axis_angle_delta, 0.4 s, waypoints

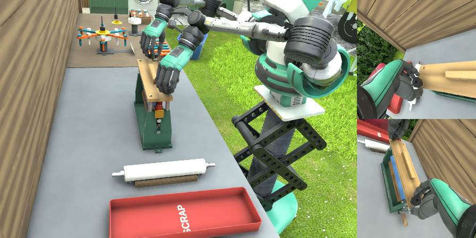R 554 -145 241, -1 -1 -100, 71 71 -1, 34, tips 14 24 124, 21 71 126, 4 73 125, -13 67 121, -28 69 109. L 559 150 244, 1 1 -100, -83 -55 -1, 35, tips 13 -22 124, 21 -72 126, 3 -71 125, -12 -69 122, -27 -71 110. Base. Camera 741 958 664, -23 -80 -55, -97 22 8

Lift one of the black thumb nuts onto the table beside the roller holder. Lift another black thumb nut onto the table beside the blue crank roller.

right position: 0.2 0.3 0.0; rotation: 0.00 -0.01 -1.00 48.5; gripper: 3.4; thumb: 0.0 0.0 0.0; index: 0.0 0.0 0.0; middle: 0.0 -0.2 0.0; ring: 0.0 0.5 0.0; little: 0.0 0.6 0.0
left position: -0.2 0.0 0.1; rotation: 0.01 0.01 -1.00 48.8; gripper: 3.5; thumb: 0.1 0.0 0.0; index: 0.0 0.1 -0.1; middle: 0.1 0.1 0.0; ring: 0.0 -0.4 0.0; little: 0.0 -0.4 0.0
base: 0.0 0.0 0.0
